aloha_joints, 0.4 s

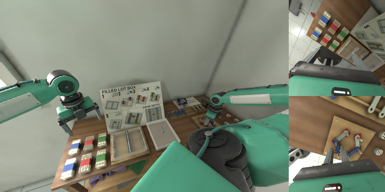R joints 57 131 -95 115 98 -53 -23, 140 -685 46, 0 0 -100, 6 -100 0, 23. L joints 99 11 -84 98 99 -96 88, 497 -64 235, 0 0 -100, 0 -100 0, 110. Torso joints 540. Base. Camera 117 -64 588, 59 -56 -58, -69 -73 0
[1.721, 0.186, -1.468, 1.705, 1.735, -1.679, 1.536, 1.00, 0.990, 2.285, -1.661, 2.014, 1.711, -0.931, -0.398, 0.21, 0.540, 0.000, 0.000, 0.000]

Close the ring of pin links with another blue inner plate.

[1.718, 0.185, -1.470, 1.703, 1.733, -1.677, 1.535, 1.00, 0.975, 2.230, -1.533, 1.983, 1.744, -1.030, -0.205, 0.21, 0.541, 0.000, 0.000, 0.000]
